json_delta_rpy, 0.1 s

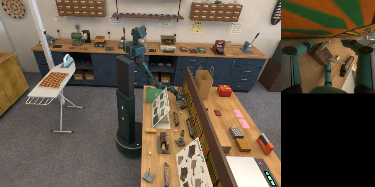R 381 -504 39, -22 -84 -50, -90 -3 43, 91, tips 0 -53 153, 46 27 152, -47 27 153. Base. Camera -1149 -1315 1411, 56 58 -59, 73 -68 3

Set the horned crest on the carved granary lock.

{"arm": {"grip": 0.62}}
